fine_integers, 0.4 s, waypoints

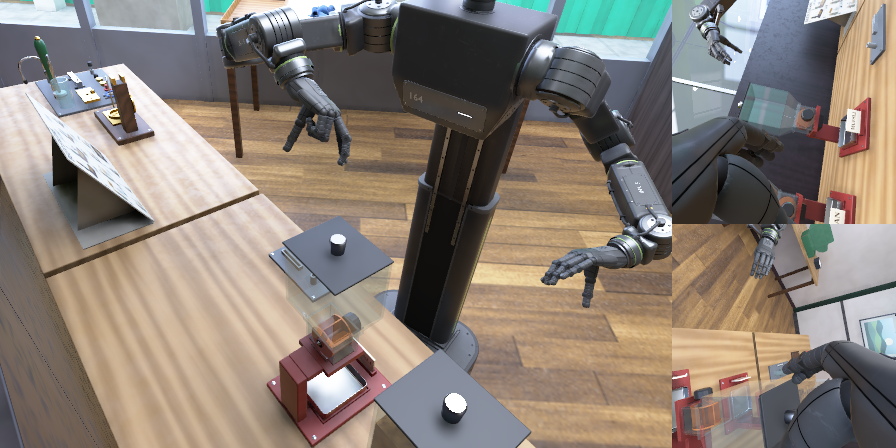R 473 -55 461, 44 16 -89, -31 95 2, 81, tips 13 -10 103, 20 89 104, 5 90 106, -8 34 55, -18 33 50. L 228 374 220, 72 -3 -69, -40 80 -45, 81, tips 13 10 103, 18 -89 104, 3 -90 105, -11 -90 102, -24 -88 86. Camera 998 377 880, -62 -45 -64, -62 78 5
47320,-5454,46134,-4091,26330,1273,8060,1302,-1020,10337,2034,8937,10418,508,8953,10572,-805,3398,5493,-1820,3252,4978,22780,37355,21970,-7430,22433,-3503,8060,1265,1038,10329,1773,-8910,10423,334,-8960,10523,-1052,-9007,10212,-2364,-8795,8570

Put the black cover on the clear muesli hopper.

done
